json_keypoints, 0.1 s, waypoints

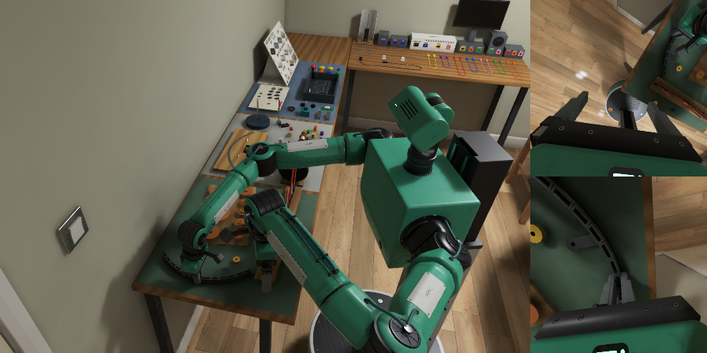R 709 5 19, 0 0 -100, 33 94 -1, 10. L 512 212 303, 0 0 -100, 0 -100 0, 110. Base. Camera 582 867 1116, -8 -78 -62, -99 10 1
{"right": {"points": [709.2, 5.4, 139.1, 703.9, -9.2, 19.2, 713.9, 19.0, 19.0]}, "left": {"points": [512.3, 212.5, 423.4, 511.9, 147.0, 303.6, 512.0, 277.0, 303.1]}, "base": [0.0, 0.0, 0.000]}

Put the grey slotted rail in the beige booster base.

{"right": {"points": [709.0, 6.1, 167.4, 705.4, -4.3, 47.5, 712.2, 14.5, 47.3]}, "left": {"points": [512.1, 211.7, 423.5, 511.8, 146.4, 303.7, 511.9, 276.4, 303.4]}, "base": [0.2, 0.4, 0.001]}
